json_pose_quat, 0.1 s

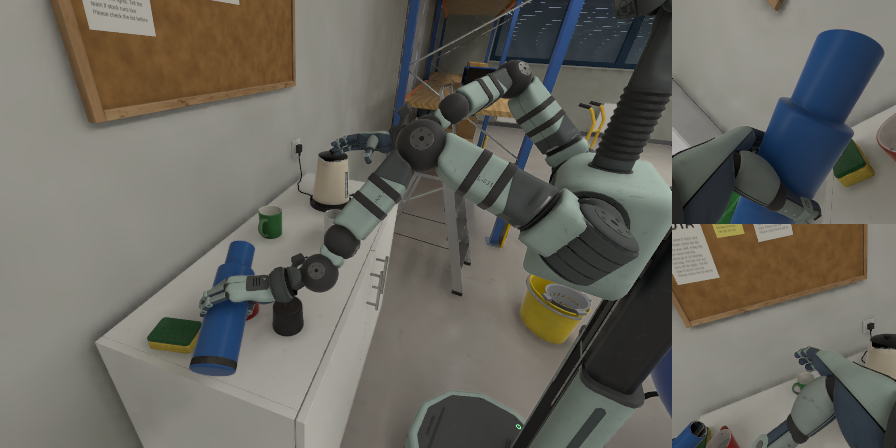R 564 135 363, 33 83 -45, 93 -37 0, 81, tips 13 -31 89, 18 110 89, 3 111 91, -11 111 88. L 586 512 139, 48 31 -82, -54 -64 -55, 70, tips 13 4 105, 18 -81 106, 4 -77 106, -10 -77 103. Camera 174 779 589, 47 -74 -49, -83 -56 5
{"right": {"position": [0.564, 0.135, 0.363], "rotation": [0.294, -0.705, -0.479, -0.432], "gripper": 0.081, "thumb": [0.013, -0.031, 0.089], "index": [0.018, 0.110, 0.089], "middle": [0.003, 0.111, 0.091], "ring": [-0.011, 0.111, 0.088]}, "left": {"position": [0.586, 0.512, 0.139], "rotation": [0.240, -0.889, 0.348, -0.174], "gripper": 0.070, "thumb": [0.013, 0.004, 0.105], "index": [0.018, -0.081, 0.106], "middle": [0.004, -0.077, 0.106], "ring": [-0.010, -0.077, 0.103]}}

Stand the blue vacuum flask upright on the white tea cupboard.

{"right": {"position": [0.563, 0.134, 0.364], "rotation": [0.294, -0.705, -0.478, -0.433], "index": [0.018, 0.111, 0.089], "middle": [0.003, 0.110, 0.092]}, "left": {"position": [0.584, 0.476, 0.165], "rotation": [0.184, -0.889, 0.353, -0.225], "gripper": 0.055, "thumb": [0.011, -0.034, 0.104], "index": [0.019, -0.064, 0.108], "middle": [0.004, -0.060, 0.103], "ring": [-0.010, -0.068, 0.103]}}
